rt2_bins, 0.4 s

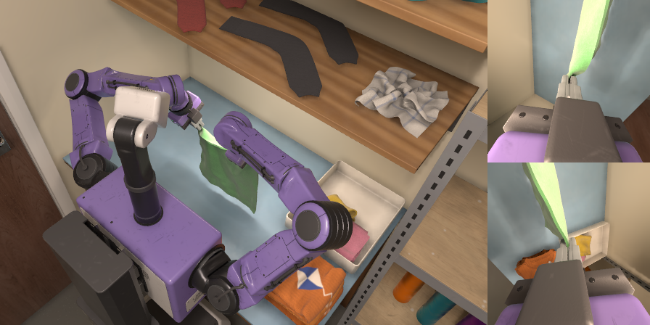R 390 -43 286, 43 0 -90, 90 0 43, 5. L 391 174 286, 44 0 -90, -90 0 -44, 4. Base. Camera -241 -493 1189, 51 39 -76, 64 -77 4

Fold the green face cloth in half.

0 130 128 125 128 127 128 255 130 128 125 129 128 128 238 128 128 128
